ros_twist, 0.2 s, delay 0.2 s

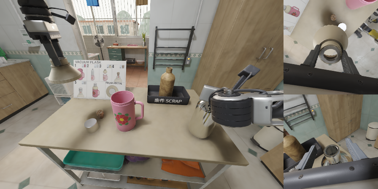R 476 -256 251, 85 -46 -27, -48 -88 0, 75. L 478 374 352, 0 0 -100, -88 -47 0, 53. Base. Head 6 33. Camera 128 10 444, 83 9 -55, 11 -99 0

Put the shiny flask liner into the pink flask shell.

right_twist: {linear: {x: 0.007, y: -0.003, z: -0.013}, angular: {x: 0.00, y: 0.00, z: 0.00}}
right_gripper: {position: 0.075}
left_twist: {linear: {x: 0.000, y: 0.000, z: 0.000}, angular: {x: 0.00, y: 0.00, z: 0.00}}
left_gripper: {position: 0.040}
cmd_vel: {linear: {x: 0.000, y: 0.000}, angular: {z: 0.00}}
head: {pan: 0.00, tilt: 0.00}
